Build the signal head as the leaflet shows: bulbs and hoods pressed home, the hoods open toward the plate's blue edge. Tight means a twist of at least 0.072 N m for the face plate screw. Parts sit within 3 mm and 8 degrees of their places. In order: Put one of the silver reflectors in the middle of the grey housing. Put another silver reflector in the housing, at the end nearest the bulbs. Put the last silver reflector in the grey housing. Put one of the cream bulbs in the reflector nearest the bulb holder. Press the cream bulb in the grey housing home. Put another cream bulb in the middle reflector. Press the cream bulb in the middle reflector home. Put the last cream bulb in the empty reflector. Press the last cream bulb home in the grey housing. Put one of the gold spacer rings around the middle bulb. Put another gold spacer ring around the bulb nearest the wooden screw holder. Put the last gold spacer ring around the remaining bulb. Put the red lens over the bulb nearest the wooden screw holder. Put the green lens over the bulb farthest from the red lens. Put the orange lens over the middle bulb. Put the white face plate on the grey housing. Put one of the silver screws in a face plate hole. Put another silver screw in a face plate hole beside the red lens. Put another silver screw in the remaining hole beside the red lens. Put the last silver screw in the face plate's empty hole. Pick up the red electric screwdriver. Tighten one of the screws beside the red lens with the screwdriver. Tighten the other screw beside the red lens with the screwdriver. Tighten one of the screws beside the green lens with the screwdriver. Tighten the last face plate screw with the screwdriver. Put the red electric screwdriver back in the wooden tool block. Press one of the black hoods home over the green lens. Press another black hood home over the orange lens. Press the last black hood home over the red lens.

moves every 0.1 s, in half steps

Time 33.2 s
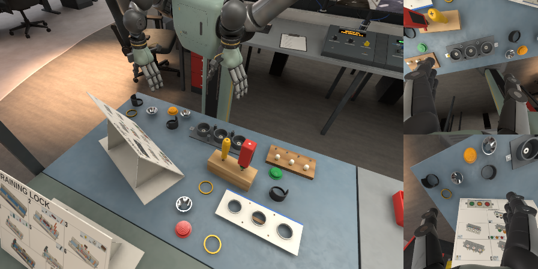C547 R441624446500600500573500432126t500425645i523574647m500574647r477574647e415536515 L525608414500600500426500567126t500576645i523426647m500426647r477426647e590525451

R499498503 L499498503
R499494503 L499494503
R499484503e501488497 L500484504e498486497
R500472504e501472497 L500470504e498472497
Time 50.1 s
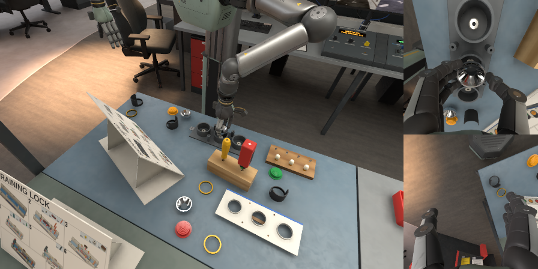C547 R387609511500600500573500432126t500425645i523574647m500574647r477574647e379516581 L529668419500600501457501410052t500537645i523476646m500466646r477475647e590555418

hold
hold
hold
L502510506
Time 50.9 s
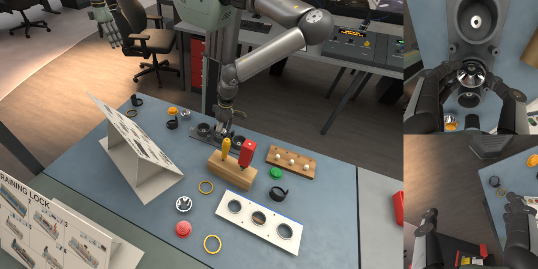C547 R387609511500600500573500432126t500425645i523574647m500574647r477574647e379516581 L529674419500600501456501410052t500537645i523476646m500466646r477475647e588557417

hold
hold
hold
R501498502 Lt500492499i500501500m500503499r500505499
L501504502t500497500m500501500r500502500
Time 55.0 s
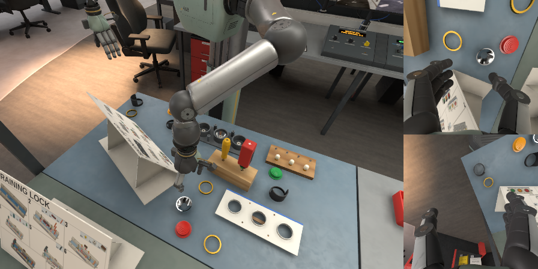C547 R392609483500600500572500430126t500425645i523574647m500574647r477574647e385516553 L493657344500600500454500411069t500545645i523458646m500458647r477458647e552551374

hold
hold
hold
hold
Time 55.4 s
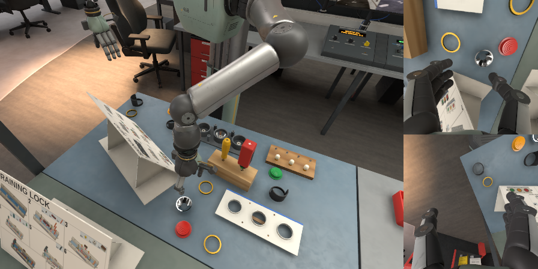C547 R392609482500600500572500430126t500425645i523574647m500574647r477574647e385516552 L493658343500600500454500411069t500545645i523458646m500458647r477458647e552552373

hold
L511508491500504500500
L521518477500508500500
L529528467500512500500
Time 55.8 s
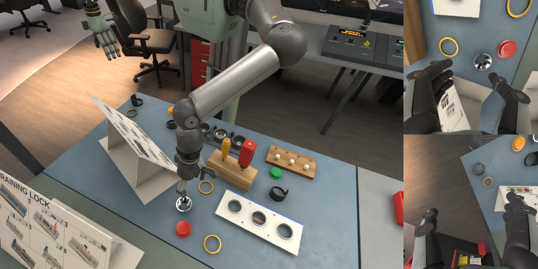C547 R392609482500600500572500430126t500425645i523574647m500574647r477574647e385516552 L496661340500600500451500413069t500545645i523458646m500458647r477458647e552552373

L530532465500516500500
L516530469500516500500
L496522479498514501500
L474512493498514501500
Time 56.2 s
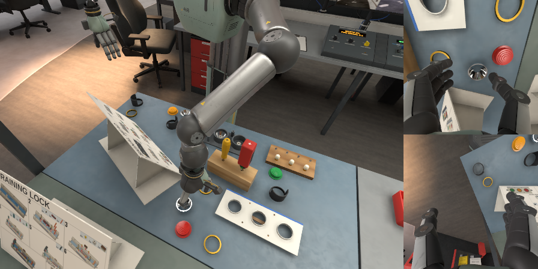C547 R392609482500600500572500430126t500425645i523574647m500574647r477574647e385516552 L499667333500600500442500419069t500545645i523458646m500458647r477458647e549556373

L456504502498514501500
L455508507500512500500
L465512508500508500500
L483520506
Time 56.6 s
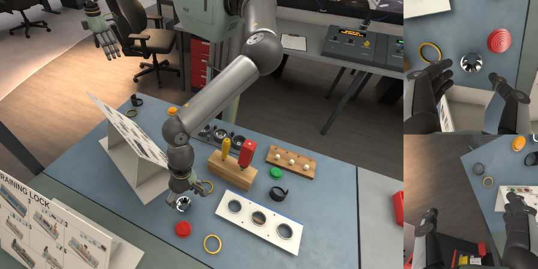C547 R392609482500600500572500430126t500425645i523574647m500574647r477574647e385516552 L489669334500600500435500424069t500545645i523458646m500458647r477458647e540558374

L495524503
L501516502
hold
hold
hold
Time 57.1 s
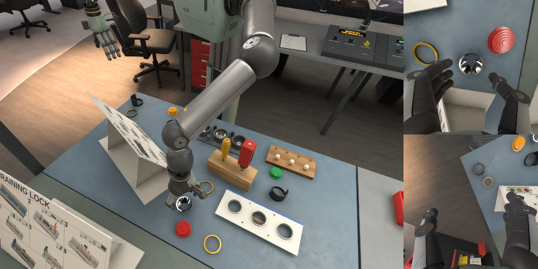C547 R392609482500600500572500430126t500425645i523574647m500574647r477574647e385516553 L489673334500600500435500424069t500545645i523458646m500458647r477458647e538560374

hold
L505516497
L508534495
L505540497
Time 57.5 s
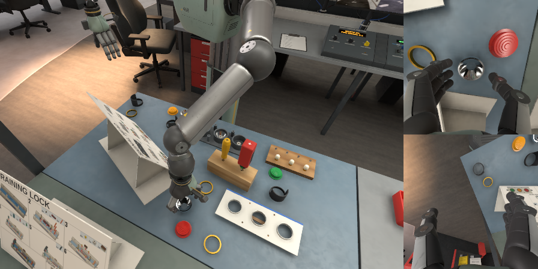C547 R392609482500600500572500430126t500425645i523574647m500574647r477574647e385516553 L490677333500600500435500424069t500545645i523458646m500458647r477458647e537563375

L500536500
L502522503
L502506503
hold
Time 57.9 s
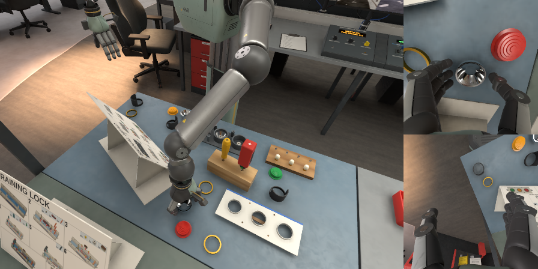C547 R392609482500600500572500430126t500425645i523574647m500574647r477574647e385516553 L489682333500600500435500424069t500545645i523458646m500458647r477458647e535566376

hold
Lt500498500i500502500m500502500r500502500
L501500502t500495500i500505500m500505500r500505500
hold
Lt500495500i500505500m500505500r500505500
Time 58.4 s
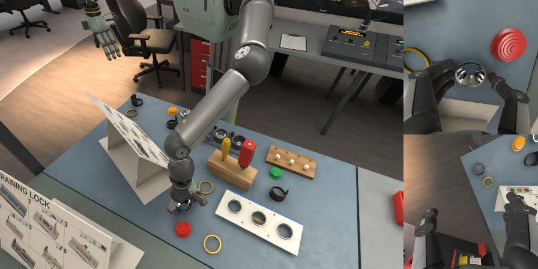C547 R392609482500600500572500430126t500425645i523574647m500574647r477574647e385516553 L489682333500600500435500424063t500542645i523461646m500461647r477461647e534567376

Lt500495500i500505500m500505500r500505500
Lt500495500i500505500m500505500r500505500
Lt500495500i500505500m500505500r500505500
Lt500495500i500505500m500505500r500505500
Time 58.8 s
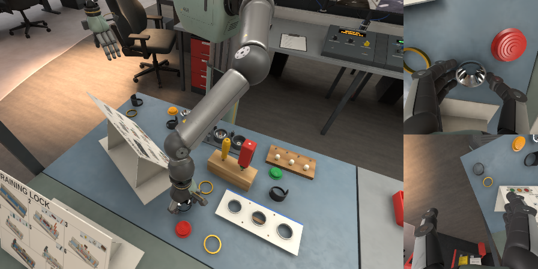C547 R392609482500600500572500430126t500425645i523574647m500574647r477574647e385516553 L489682333500600500435500424054t500537645i523466646m500465647r477466647e534567376

Lt500501500i500505500m500500499r500505500
Lt500501500i500505500r500505500
Li500505500r500505500
L501496502i500505500r500505500
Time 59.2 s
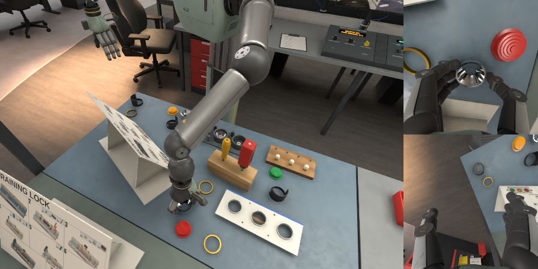C547 R392609482500600500572500430126t500425645i523574647m500574647r477574647e385516553 L489682333500600500435500424055t500538645i523472646m500465646r477472647e534567376

L501484502i500505500m500500501r500505500
L502468503i500499500r500505500
L502446503r500506500
L503426501t500498500i500501500r500501500
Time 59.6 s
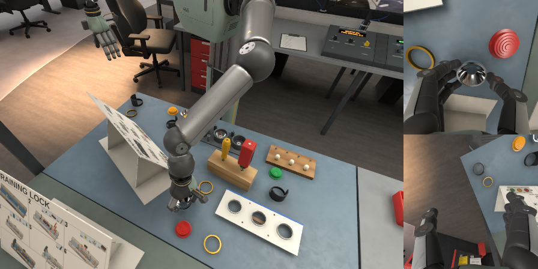C547 R392609482500600500572500430126t500425645i523574647m500574647r477574647e385516553 L490677333500600500435500424056t500539645i523473647m500465647r477476647e537562375

L501400502t500494499i500504499m500503499r500502499
L502382503t500490498i500506499m500505499r500504498e523432495
L502374503t500489498i500506499m500505499r500505498e519426497
L501372502t500490498i500505499m500505499r500507498e513436501
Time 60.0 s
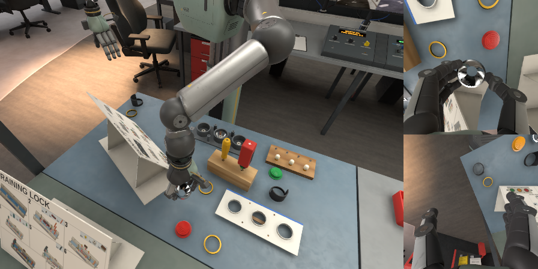C547 R392609482500600500572500430126t500425645i523574647m500574647r477574647e385515552 L489651333499600500435499424052t500536645i523477646m500466646r477475647e545548373

L501374502m500506500r500509498e508442505
L502376503501502497500i500504499e503440508
L502384503e496432512
L501402502m500505499e491440513
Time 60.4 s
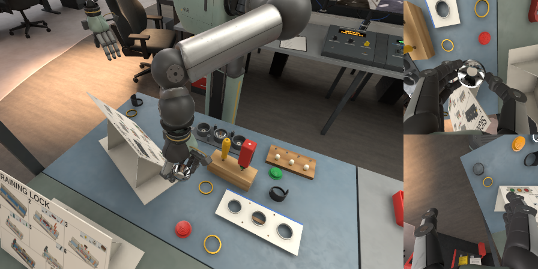C547 R392609482500600500572500430126t500425645i523574647m500574647r477574647e385516552 L489625333500600500434500425051t500536644i523477646m500467647r477476647e548534375

L501424502e489454512
L502450503e488466510
L501474502e490480506
hold
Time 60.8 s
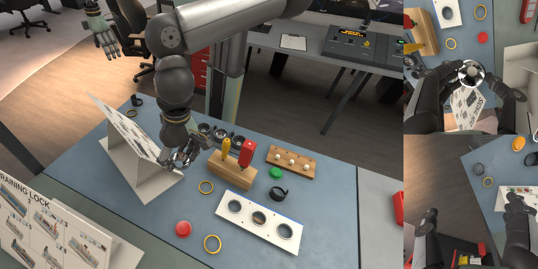C547 R392609482500600500572500430126t500425645i523574647m500574647r477574647e385516552 L489613333500600500434500424051t500536644i523477646m500467646r477476647e547525377

hold
hold
B499500501
B494501510
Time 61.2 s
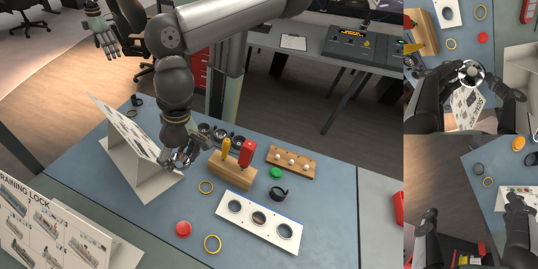C547 R392609482500600500572500430126t500425645i523574647m500574647r477574647e385516552 L490613333500600500434500424051t500536644i523477646m500467646r477476647e547525377

B483503525
B471504542
B461505555
B457506561
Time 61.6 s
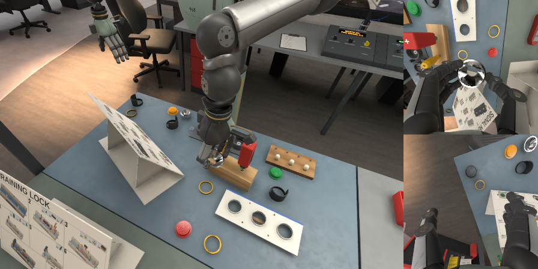C547 R401609476501600500578500437126t500425645i523574647m500574647r477574647e390516544 L512613336501600500442501419051t500536644i523477646m500467646r477476647e573525389

B457506561
B460505557
B468503546
B479502532
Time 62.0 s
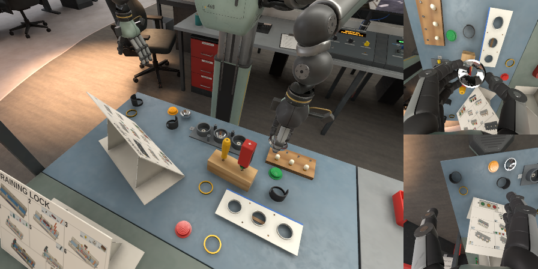C547 R428608468499600500589501454126t500425645i523574647m500574647r477574647e400516533 L565613353500600500459500409051t500536644i523477646m500467646r477476647e605526411

B492501514
hold
hold
hold
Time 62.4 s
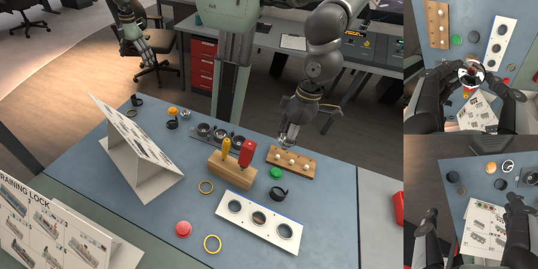C547 R429609466500600500590500456126t500425645i523574647m500574647r477574647e402516531 L568613354500600500461500408051t500536644i523477646m500467646r477476647e609526414

hold
hold
hold
hold
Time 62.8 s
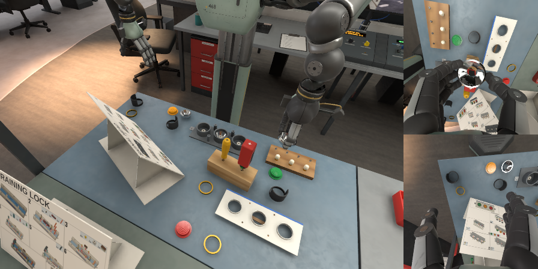C547 R430608467500600500590500456126t500425645i523574647m500574647r477574647e402516531 L569613355500600500461500408051t500536644i523477646m500467646r477476647e610525415

hold
hold
L494506520
L487516544500498500500
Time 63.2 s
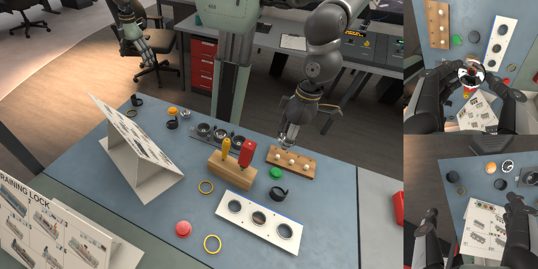C547 R430609466500600500590500456126t500425645i523574647m500574647r477574647e402516531 L569613355500600500461500408051t500536644i523477646m500467646r477476647e611526415

L479528568498496501500
L472538582498494501500
L464546596500492500500
L461550603502490499500
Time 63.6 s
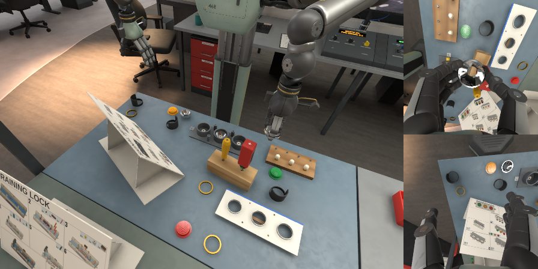C547 R430609467500600500590500456126t500425645i523574647m500574647r477574647e402516531 L563621370500600499464499407051t500536644i523477646m500467646r477476647e618530416

L459556604501490502500
L462562600501490502500e496522493
L466572595501488502500
L469580586501488502500
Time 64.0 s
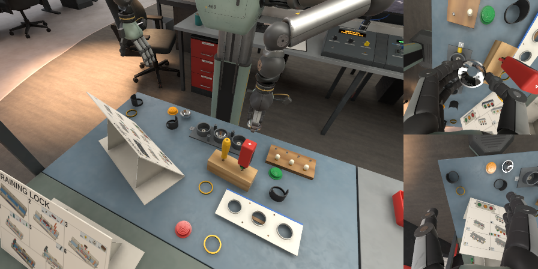C547 R430609466500600500590500456126t500425645i523574647m500574647r477574647e402516531 L554637395500600500473500404051t500536644i523477646m500467646r477476647e618535415

L474588571501490502500
L479594556500492500500
L487594539500494500500
L492588524501494502500e466548488
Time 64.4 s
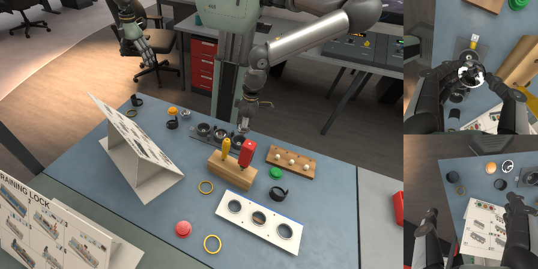C547 R430609466500600500590500456126t500425645i523574647m500574647r477574647e402516531 L549657408500600500479500402051t500536644i523477646m500467646r477476647e611547411

L498568511
L500544504
L502522503500500500500
hold
